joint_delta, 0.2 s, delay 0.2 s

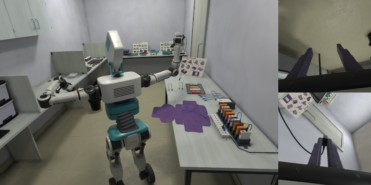R joints 108 85 -8 92 -140 104 -131, 202 -737 667, 71 -70 -8, 45 36 81, 15. L joints 112 91 -101 114 -67 70 147, 427 331 212, 34 -47 -82, 82 58 0, 70. Torso joints 322. Base. Camera -1176 352 860, 84 -36 -40, -42 -91 -6

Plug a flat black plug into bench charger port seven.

R507497499498497503495485 L500497500500500499503500 B530498435
